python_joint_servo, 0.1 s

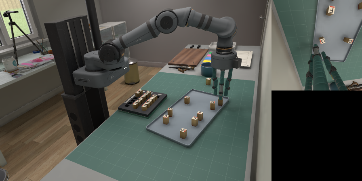R joints 20 -37 59 52 -24 82 46, 680 94 69, 0 -1 -100, -79 -62 0, 37. Torso joints 737. Base. Camera 791 -808 546, -48 76 -44, 87 48 -11
arm.servo_j([0.341, -0.644, 1.028, 0.902, -0.418, 1.437, 0.799])
arm.gripper.move(0.037)
torso.move(0.737)
base.move(0.000, 0.000, 0.000)

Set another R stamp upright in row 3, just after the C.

arm.servo_j([0.347, -0.652, 1.028, 0.906, -0.415, 1.425, 0.806])
